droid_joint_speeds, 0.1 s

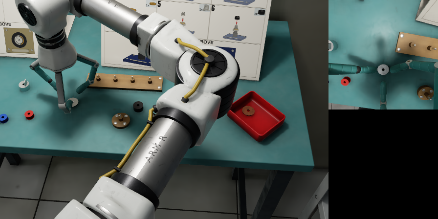R joints 98 38 -88 89 -89 93 -13, 580 -124 884, 0 0 -100, -45 -89 0, 34, tips 0 -24 167, 20 12 167, -20 12 167. Torso joints 264. Base. Camera -38 -341 1622, 62 -1 -78, -4 -100 -1

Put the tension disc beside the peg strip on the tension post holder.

[-0.06, 0.00, -0.02, 0.01, -0.04, -0.06, 0.01, 0.81, 0.000, 0.000, 0.000, 0.000, 0.000, 0.000, 0.000, 0.000, 0.000, 0.000, 0.000, 0.000, 0.00]
